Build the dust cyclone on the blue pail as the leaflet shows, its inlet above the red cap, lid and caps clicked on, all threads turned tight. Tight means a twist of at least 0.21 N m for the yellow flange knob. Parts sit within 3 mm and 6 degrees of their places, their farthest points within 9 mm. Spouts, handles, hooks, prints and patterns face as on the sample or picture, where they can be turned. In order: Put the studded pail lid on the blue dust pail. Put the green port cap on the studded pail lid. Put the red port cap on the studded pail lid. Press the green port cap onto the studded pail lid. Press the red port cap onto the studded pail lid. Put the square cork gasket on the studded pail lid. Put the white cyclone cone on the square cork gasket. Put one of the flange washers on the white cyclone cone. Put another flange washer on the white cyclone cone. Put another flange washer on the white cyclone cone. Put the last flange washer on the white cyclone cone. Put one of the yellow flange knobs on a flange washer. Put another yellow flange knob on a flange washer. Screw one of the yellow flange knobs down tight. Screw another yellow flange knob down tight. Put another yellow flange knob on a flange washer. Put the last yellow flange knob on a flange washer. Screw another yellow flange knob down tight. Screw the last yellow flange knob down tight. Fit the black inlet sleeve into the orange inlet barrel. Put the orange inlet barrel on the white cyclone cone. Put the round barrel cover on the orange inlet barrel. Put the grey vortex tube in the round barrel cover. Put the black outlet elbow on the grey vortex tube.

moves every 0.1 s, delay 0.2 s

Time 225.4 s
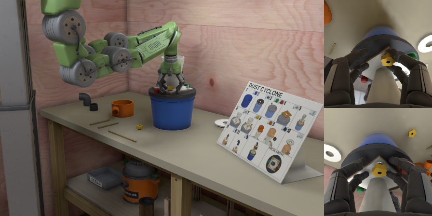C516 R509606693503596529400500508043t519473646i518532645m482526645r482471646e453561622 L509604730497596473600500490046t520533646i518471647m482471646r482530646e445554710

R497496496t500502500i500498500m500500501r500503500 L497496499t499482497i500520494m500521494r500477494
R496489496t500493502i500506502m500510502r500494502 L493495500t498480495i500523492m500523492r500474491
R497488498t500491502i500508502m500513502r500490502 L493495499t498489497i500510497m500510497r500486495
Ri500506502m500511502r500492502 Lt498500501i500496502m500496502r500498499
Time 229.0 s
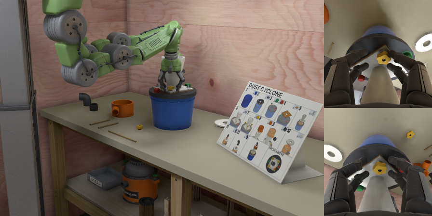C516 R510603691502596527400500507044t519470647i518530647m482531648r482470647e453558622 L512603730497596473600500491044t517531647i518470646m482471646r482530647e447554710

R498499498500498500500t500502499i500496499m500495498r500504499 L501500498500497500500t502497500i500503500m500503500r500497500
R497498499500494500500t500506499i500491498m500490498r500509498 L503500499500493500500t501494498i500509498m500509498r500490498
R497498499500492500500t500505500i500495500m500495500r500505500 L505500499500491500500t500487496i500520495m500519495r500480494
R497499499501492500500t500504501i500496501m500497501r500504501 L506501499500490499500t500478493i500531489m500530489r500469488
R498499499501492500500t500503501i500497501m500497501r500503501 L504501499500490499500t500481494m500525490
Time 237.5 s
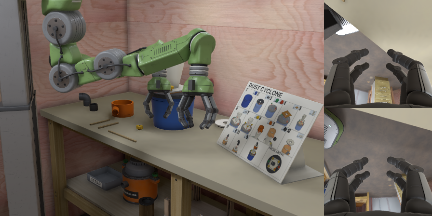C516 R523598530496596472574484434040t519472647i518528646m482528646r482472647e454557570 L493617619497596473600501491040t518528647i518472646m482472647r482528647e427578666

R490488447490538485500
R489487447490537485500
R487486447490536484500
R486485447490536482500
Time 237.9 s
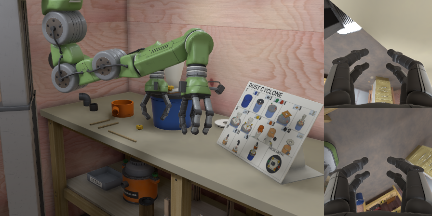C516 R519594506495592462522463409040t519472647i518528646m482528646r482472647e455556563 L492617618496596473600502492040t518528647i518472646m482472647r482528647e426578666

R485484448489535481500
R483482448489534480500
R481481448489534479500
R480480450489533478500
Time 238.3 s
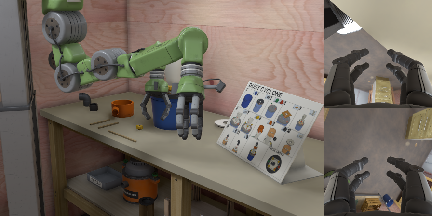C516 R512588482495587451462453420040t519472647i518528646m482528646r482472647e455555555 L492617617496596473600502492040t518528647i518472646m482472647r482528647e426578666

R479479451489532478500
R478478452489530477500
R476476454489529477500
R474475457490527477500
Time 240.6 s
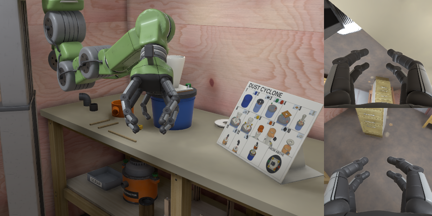C516 R489567437495571430400500507040t519472647i518528646m482528646r482472647e449551539 L492617618496596473600502492040t518528647i518472646m482472647r482528647e426578666

B499494521
B499493528
B499491535
L499499501 B498489543
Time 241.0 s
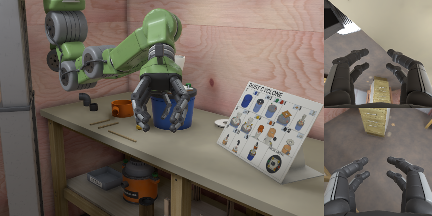C516 R498567440498571430400500502040t519472647i518528646m482528646r482472647e454551540 L492617621497596473600502497040t518528647i518472646m482472647r482528647e424578666

B498487549
B498485555
B498483560
B498482565
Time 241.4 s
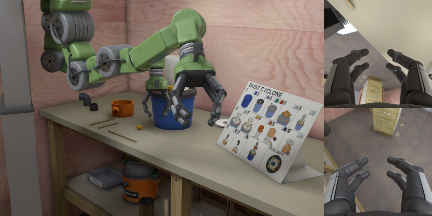C516 R523567453508571430401500489040t519472647i518528646m482528646r482472647e467551546 L493617631501596473599502510040t518528647i518472646m482472647r482528647e419578666

B498481570
B498481573
B498480577
B498479579
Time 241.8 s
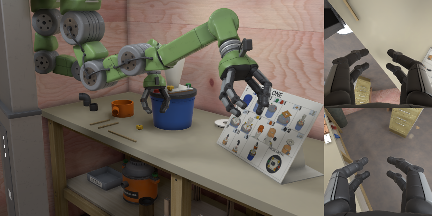C516 R557567476522571433405500469040t519472647i518528646m482528646r482472647e484551557 L491617645507596473595502530040t518528647i518472646m482472647r482528647e411578664

B498478581
B498477583
B498477584
B498478584
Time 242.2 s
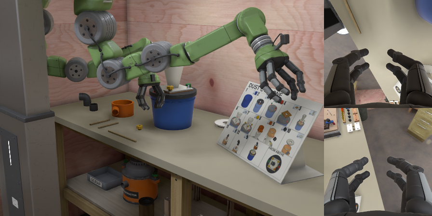C516 R586567508535571439414500450040t519472647i518528646m482528646r482472647e496551569 L486617659512596475587502549040t518528647i518472646m482472647r482528647e405578662

B498478582
B498478580
B498479579
B498480576
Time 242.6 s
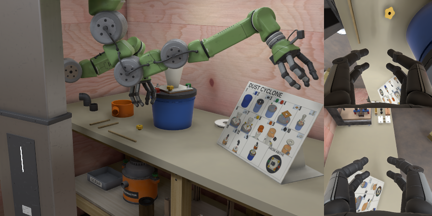C516 R614567559551571451431500427040t519472647i518528646m482528646r482472647e511551595 L476617675518596480570502572040t518528647i518472646m482472647r482528647e397578655

B498481573
B498482569
B498483564
B498484558
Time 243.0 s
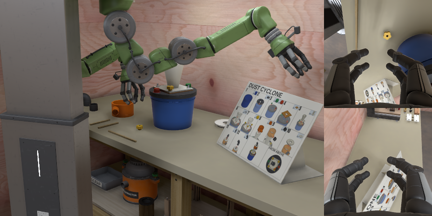C516 R626567604561571464450500414040t519472647i518528646m482528646r482472647e517551615 L464617686523596484551502586040t518528647i518472646m482472647r482528647e392578648

B498486553
B499487547
B499489540
B499491533
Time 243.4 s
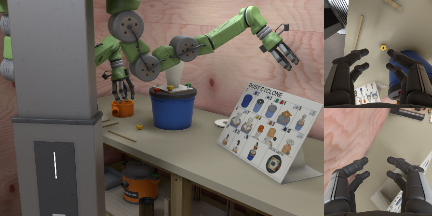C516 R627567639566571475465500406040t519472647i518528646m482528646r482472647e518551631 L454617692525596489536502593040t518528647i518472646m482472647r482528647e389578643

B499493526
B499495519
B499497511
hold
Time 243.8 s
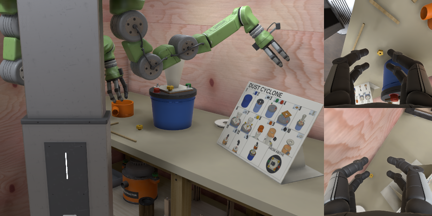C516 R626567657568571481474500404040t519472647i518528646m482528646r482472647e518551638 L449617695526596491527502596040t518528647i518472646m482472647r482528647e388578640

hold
hold
hold
hold
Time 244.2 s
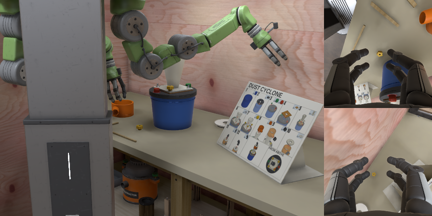C516 R625567661568571483475500403040t519472647i518528646m482528646r482472647e518551639 L447617695526596491526502597040t518528647i518472646m482472647r482528647e388578640

R499502499 L499502499
R499508498e501509500 L499509499e501509501
R499516498e501517500 L499517499e501517501
R499523499e500522500 L499523499e500522500
R499523500e500522500 L499523499e500522500
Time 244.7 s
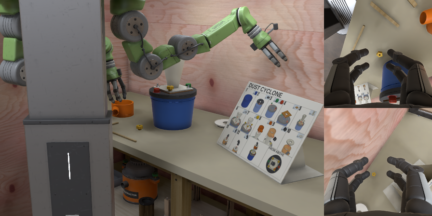C516 R625570661568571483475500403040t519472647i518528646m482528646r482472647e518555639 L447620695526596491526502597040t518528647i518472646m482472647r482528647e388582640

R498521499e501522501 L499522499e501522500
R498519498e501521501 L499520499e501522501
R499516498e502519501 L499516499e501519501
R499508499e502512501 L499509499e501512501
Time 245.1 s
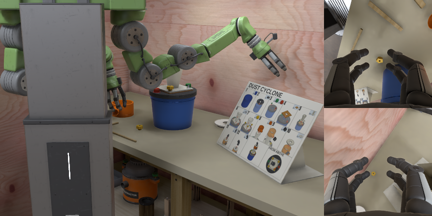C516 R625579661568571483475500403040t519472647i518528646m482528646r482472647e518562639 L447629696526596491526502597040t518528647i518472646m482472647r482528647e388589639

hold
hold
hold
hold
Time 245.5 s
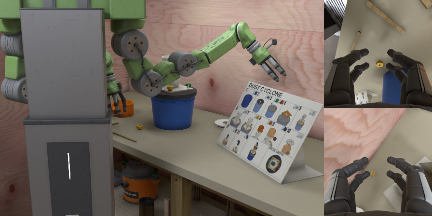C516 R625583661568571483476500403040t519472647i518528646m482528646r482472647e518567639 L447634696526596491526502597040t518528647i518472646m482472647r482528647e388595640

L500500498
R499496502499499501500 L505500498500498501500
R498494507498498502500 L512500496501495502500
R496498518497496505500 L523502494501491503500
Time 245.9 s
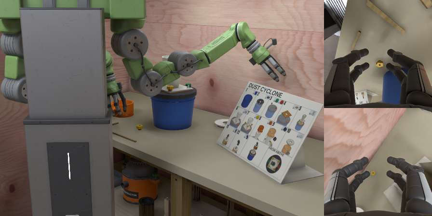C516 R625583661568571483476499403040t519472647i518528646m482528646r482472647e518567640 L448634695525596492524502597040t518528647i518472646m482472647r482528647e389594640

R494504528495494508500e510490518 L532504492501487505500
R492516533494494509500e510495521 L536508491502485505500e513498502
R492528534495494509500 L535511491502486504500e522499500
R493537528497496506500 L523512494502491503500
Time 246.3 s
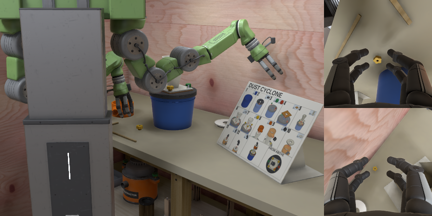C516 R623584671563576482483492402040t519472647i518528646m482528646r482472647e521564644 L459636693521598496510502599040t518528647i518472646m482472647r482528647e394594640

R496542519499498503500 L509512496501496501500
R500545509 L501506498
R504547501501501498500
R509547493502502496500
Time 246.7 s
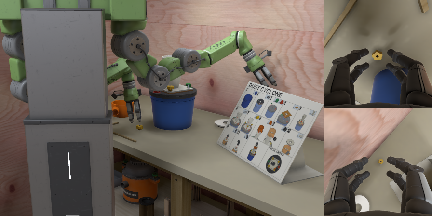C516 R622604682557580482488486402040t519472647i518528646m482528646r482472647e522568651 L467641691517599500498500600040t518528647i518472646m482472647r482528647e400594640

R514545486504503495500 L499500499
R518542480505504493500
R519538477505504492500
R518532476504503492500
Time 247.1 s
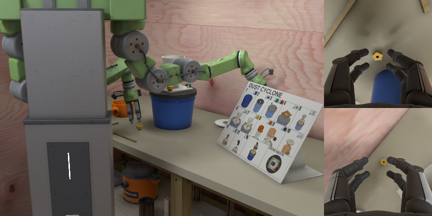C516 R627622678561577482483490402040t519472647i518528646m482528646r482472647e523576649 L467641691517598500498500600040t518528647i518472646m482472647r482528647e400595640

R517525478504503493500
R513516483503502495500
R508508489502501497500
R503503493
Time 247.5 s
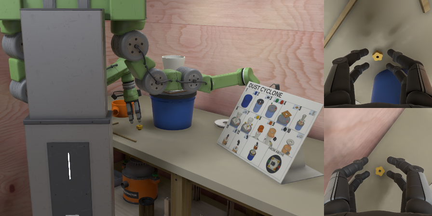C516 R635636669567572483478498403040t519472647i518528646m482528646r482472647e524584644 L467641691518598500498500600040t518528647i518472646m482472647r482528647e400595640

R500499497501500499500
R498498499
hold
R499499499 L499500499
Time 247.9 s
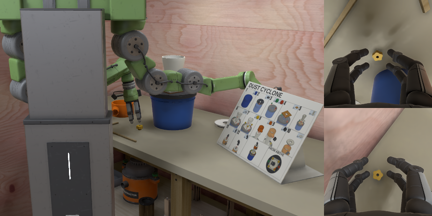C516 R637637667568571484477500403040t519472647i518528646m482528646r482472647e525586643 L467641691517598500498500600040t518528647i518472646m482472647r482528647e400595640

R500503499 L500504499
R501509499 L500510498500499500500
R501516499500499499500 L500516498
R500520499t500503500i500498500m500498500r500503500 L499520498t500497500i500503500m500503500r500497500
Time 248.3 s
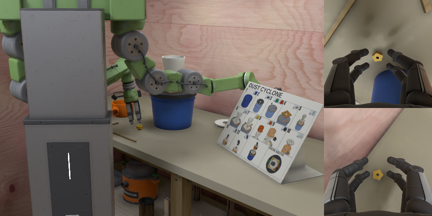C516 R637639668569571484477500403040t519472647i518528646m482528646r482472647e525586643 L467644691517598500498500600040t518528647i518472646m482472647r482528647e400596639

R499516499t500503499i500497500m500496499r500505499 L500517499t500496499i500504499m500505499r500495499
R499509499t500509498i500489498m500488498r500513497 L499512499t500491498i500511498m500512497r500488497
R498506499t500504500i500497500m500496500r500504500 L499506499t500496500i500503500m500504500r500496500
Rt500503501i500497501m500501501r500500501 Lt500496501i500503501m500504501r500497501
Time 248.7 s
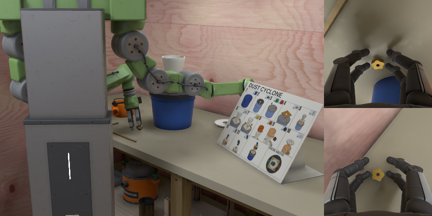C516 R637647668569570484478500402033t519476646i518524646m482524646r482477646e526588643 L468651691517598500497500600031t518523646i518476646m482477646r482523646e400599639

R499501499i500500501m500500501 Lt500500501i500501500m500502500r500498500
Rt500508497i500487496m500486496r500514495 Lt500491496i500515495m500516494r500484494
Rt500519492i500473488m500471488r500529488 Lt500482492i500526489m500527488r500473488
Rt500521490i500471486m500468485r500532485 Lt500484493
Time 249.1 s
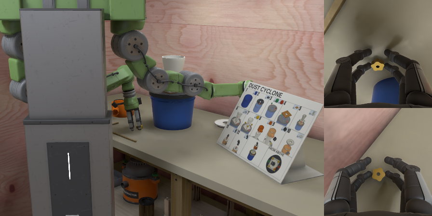C516 R637648668569571484478500402023t519480646i518519646m482522646r482478646e526589643 L468651691517598501497500600021t518519646i518482645m482479646r482521646e400599639

Rt500511495i500484493m500473488r500528488 Lt500494497i500510496m500523491r500477491
Rt500489505i500516507m500498501r500501501 Lt500511505i500485507m500501501r500499501
Rt500488505 Lm500502501
Ri500515506 Lm500502501r500498501
